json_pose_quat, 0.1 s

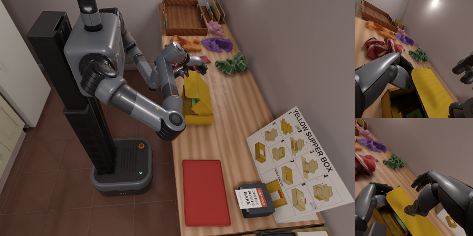R 479 67 1058, 16 11 -98, 93 32 18, 57, tips 17 10 124, 27 84 124, 6 84 125, -16 84 121. L 496 133 963, 89 -26 -37, -25 -96 8, 0, tips 16 -38 123, 24 -52 124, 6 -53 123, -13 -53 121. Base. Camera 278 -780 1743, 10 62 -78, 99 -9 6
{"right": {"position": [0.479, 0.067, 1.058], "rotation": [0.031, 0.574, 0.813, 0.092], "gripper": 0.057, "thumb": [0.017, 0.010, 0.124], "index": [0.027, 0.084, 0.124], "middle": [0.006, 0.084, 0.125], "ring": [-0.016, 0.084, 0.121]}, "left": {"position": [0.496, 0.133, 0.963], "rotation": [0.106, 0.824, -0.082, 0.550], "gripper": 0.000, "thumb": [0.016, -0.038, 0.123], "index": [0.024, -0.052, 0.124], "middle": [0.006, -0.053, 0.123], "ring": [-0.013, -0.053, 0.121]}, "base": [0.000, 0.000, 0.000]}

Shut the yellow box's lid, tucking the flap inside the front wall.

{"right": {"position": [0.479, 0.067, 1.051], "rotation": [0.031, 0.574, 0.813, 0.093], "gripper": 0.058, "thumb": [0.017, 0.011, 0.124]}, "left": {"rotation": [0.107, 0.825, -0.081, 0.550], "thumb": [0.021, -0.065, 0.112], "index": [0.023, -0.036, 0.116], "middle": [0.006, -0.046, 0.120], "ring": [-0.013, -0.050, 0.119]}}
